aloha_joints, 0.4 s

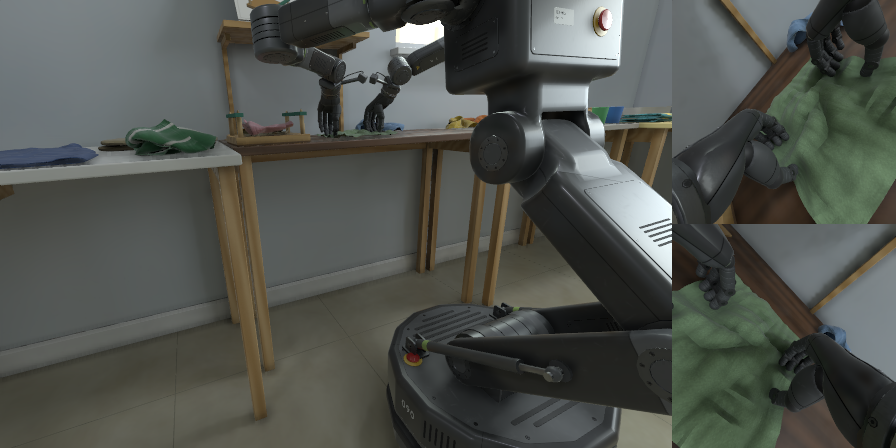R joints 109 15 -118 81 -112 46 -111, 629 -20 795, 0 1 -100, 98 21 0, 38, tips 15 19 124, 21 72 125, 4 72 125, -13 72 122, -27 74 109. L joints 92 40 -91 91 61 -55 41, 615 151 795, 0 0 -100, -95 32 0, 39, tips 15 -20 124, 21 -74 125, 4 -73 125, -13 -72 122, -28 -73 109. Torso joints 185. Base. Camera -452 625 848, 87 -38 -32, -41 -91 -3
[1.600, 0.702, -1.585, 1.591, 1.057, -0.952, 0.723, 0.40, 0.015, -0.020, 0.124, 0.021, -0.074, 0.125, 0.004, -0.073, 0.125, -0.013, -0.072, 0.122, -0.028, -0.073, 0.109, 1.910, 0.265, -2.064, 1.408, -1.960, 0.811, -1.933, 0.39, 0.015, 0.019, 0.124, 0.021, 0.072, 0.125, 0.004, 0.072, 0.125, -0.013, 0.072, 0.122, -0.027, 0.074, 0.109, 0.185, 0.000, 0.000, 0.000]

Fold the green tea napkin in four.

[1.595, 0.700, -1.590, 1.584, 1.061, -0.953, 0.716, 0.28, 0.015, -0.025, 0.124, 0.021, -0.067, 0.125, 0.004, -0.066, 0.125, -0.013, -0.064, 0.122, -0.028, -0.064, 0.109, 1.904, 0.263, -2.066, 1.404, -1.963, 0.809, -1.932, 0.16, 0.015, 0.026, 0.125, 0.021, 0.066, 0.125, 0.004, 0.065, 0.125, -0.013, 0.064, 0.122, -0.027, 0.065, 0.109, 0.184, 0.000, 0.000, 0.000]
